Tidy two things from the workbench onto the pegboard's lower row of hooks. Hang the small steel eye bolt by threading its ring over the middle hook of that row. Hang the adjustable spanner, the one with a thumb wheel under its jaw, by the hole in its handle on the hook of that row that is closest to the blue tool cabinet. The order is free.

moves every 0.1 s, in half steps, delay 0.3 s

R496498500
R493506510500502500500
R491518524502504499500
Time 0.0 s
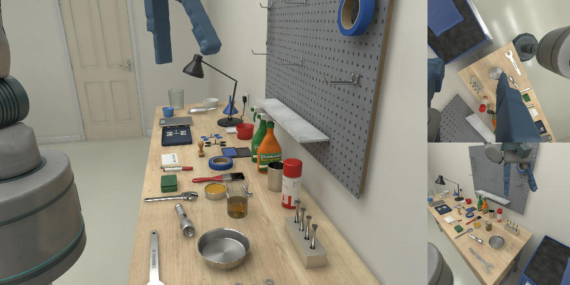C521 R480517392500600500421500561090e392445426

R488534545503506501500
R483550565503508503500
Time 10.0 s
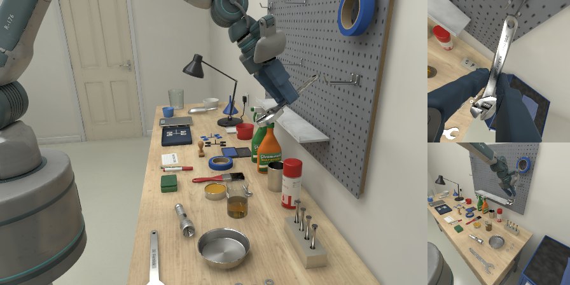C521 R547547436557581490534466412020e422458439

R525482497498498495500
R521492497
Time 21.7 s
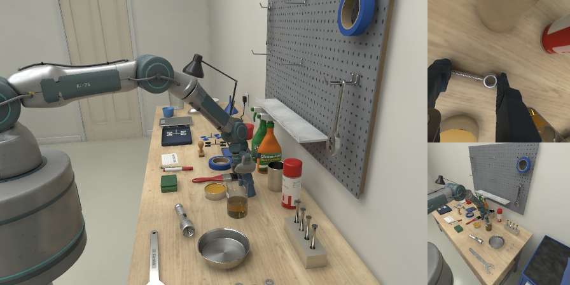C521 R533660516524597489522484404082e454536487

hold
hold
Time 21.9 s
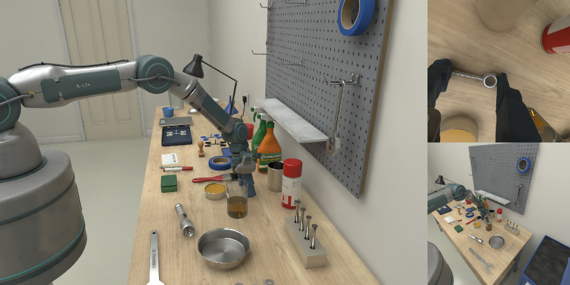C521 R533660516524597490522484404082e454536487

R498478495
R498450495497498497500
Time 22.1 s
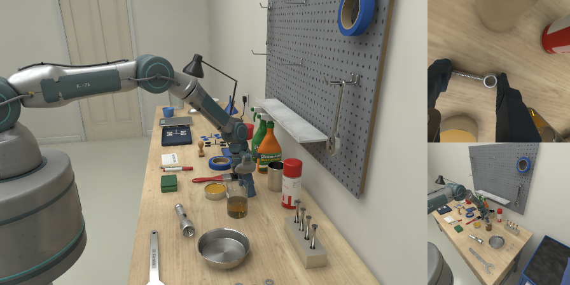C521 R533660516524596490522484404082e454536487

R499414503498494496500
R495392504498488496500
R497380508500484496500
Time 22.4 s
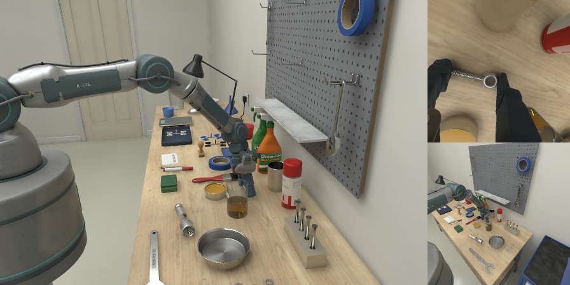C521 R533658515525596488522482404082e454532487

R500380513499478494500
R502380519500474491500
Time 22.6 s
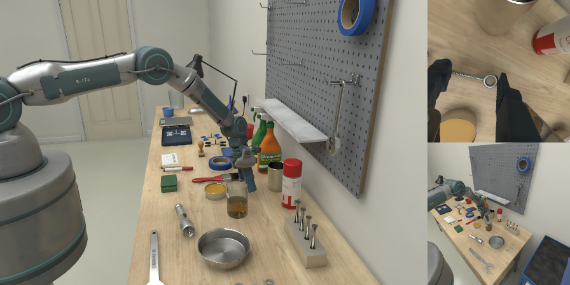C521 R533648516526596489524482405082e452522486

R502380523499472489500
R502380523500470487500
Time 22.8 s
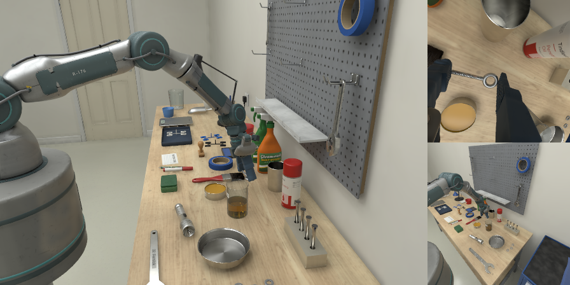C521 R533639516528595490528482406082e451516486

R504380523500468485500
R505380524499468483500
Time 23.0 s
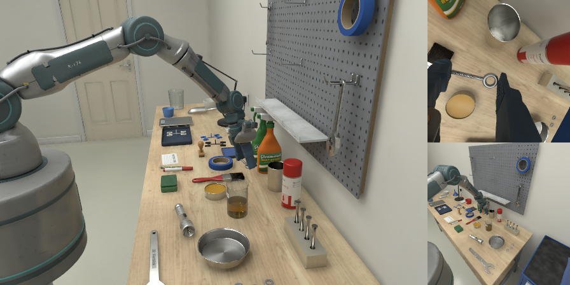C521 R534624519533594494539480410082e446502484

R505380526498468481500
R505380526497466479500
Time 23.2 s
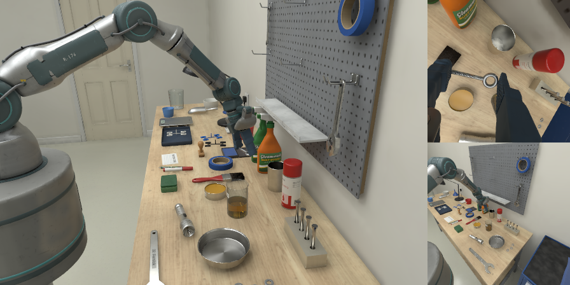C521 R534615521537593496545479413082e444498483

R505380526495468480500
R506380528495468480500
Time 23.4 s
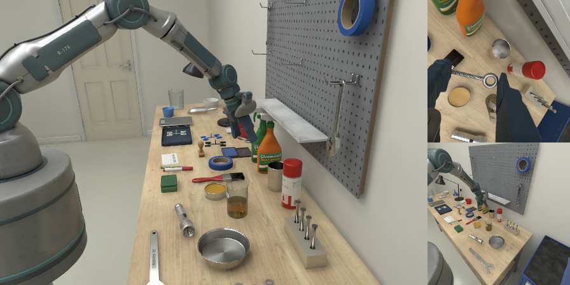C521 R535603523543590501554475419082e440489482

R506380528495470478500
R506380528495470478500
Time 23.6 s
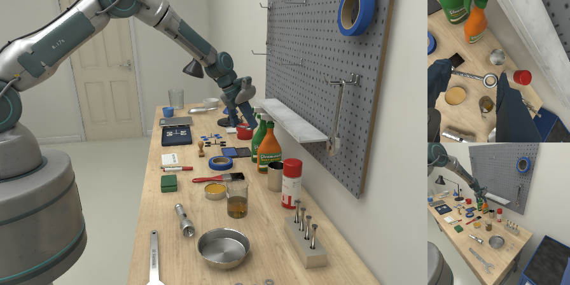C521 R536588527550586507563469429082e433479479

R506380528495472478500
R512380527494474477500
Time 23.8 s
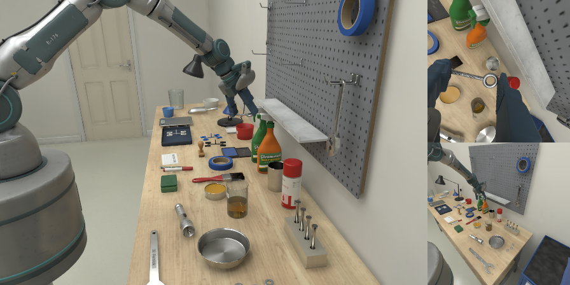C521 R537575530555583511568463437082e429474477

R519382527494476477500
R528390527493478475500
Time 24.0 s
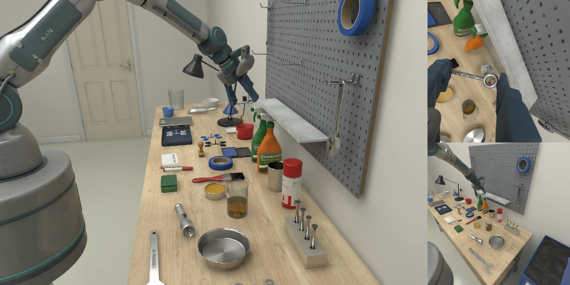C521 R537563533560578516571456445082e425470475

R540398526495480474500
R555414523495482474500
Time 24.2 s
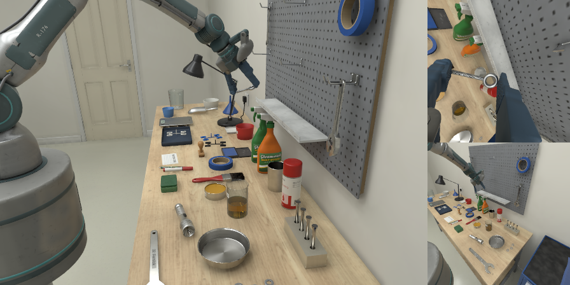C521 R539551536565574519572449453082e423467474

R566432518495484476500
R560458512495486478500
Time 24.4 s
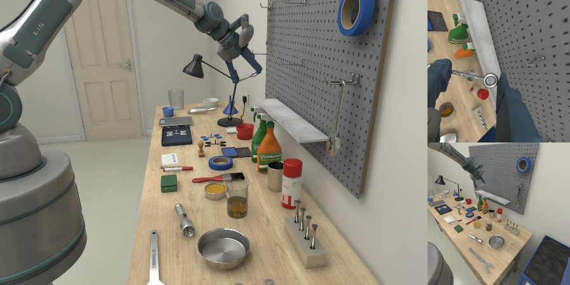C521 R541543538568570522571444458082e422466474

R545478506493488484500
R521490502493492490500
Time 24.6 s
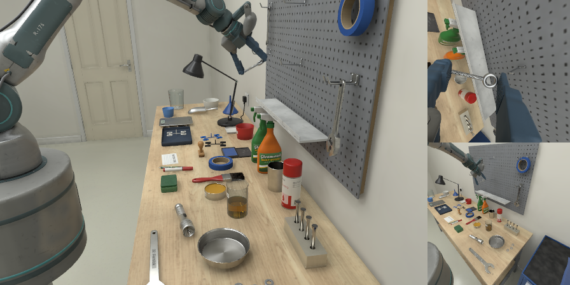C521 R549532541573563526568435466082e425468474

R503492501
hold
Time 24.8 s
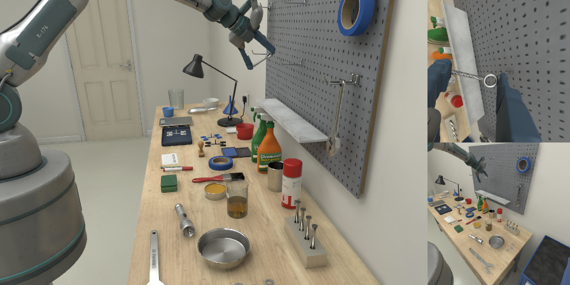C521 R556529542576558528565430470082e427471475

hold
hold
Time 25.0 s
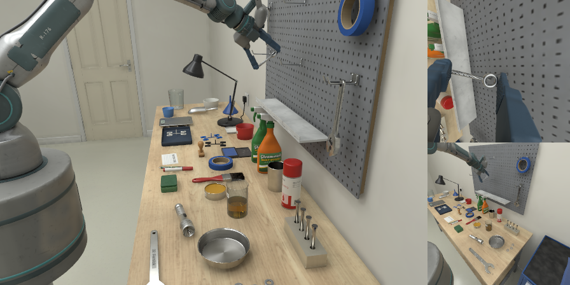C521 R558528542577557529563427473082e428471475

hold
R495500498
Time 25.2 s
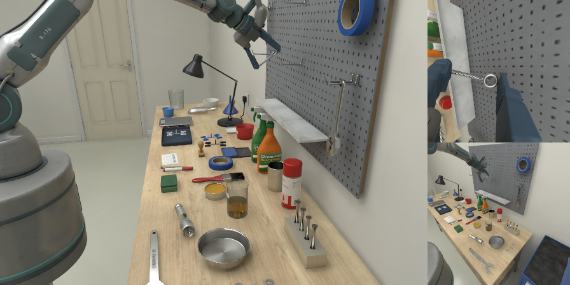C521 R557528543577556529563427473082e428471475

hold
hold
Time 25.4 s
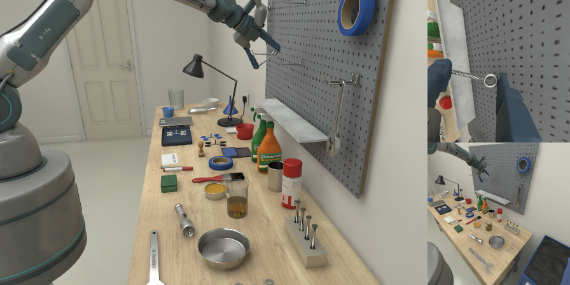C521 R558528543577557529563427473082e428471475

R496496500
hold
